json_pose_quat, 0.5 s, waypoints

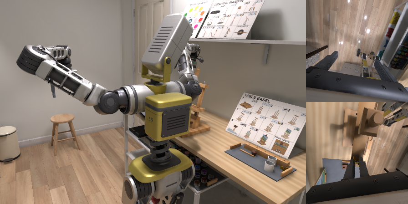R 417 -524 350, 0 21 -98, -40 90 20, 13. L 382 315 329, 0 0 -100, 0 -100 0, 110. Base. Camera -727 494 612, 81 -51 -29, -53 -85 3
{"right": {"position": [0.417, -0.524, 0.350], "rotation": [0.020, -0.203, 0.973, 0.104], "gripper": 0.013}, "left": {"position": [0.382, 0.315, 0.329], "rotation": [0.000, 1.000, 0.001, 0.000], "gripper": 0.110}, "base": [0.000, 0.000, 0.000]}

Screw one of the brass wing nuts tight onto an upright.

{"right": {"rotation": [-0.007, 0.036, 0.994, 0.106], "gripper": 0.000}}
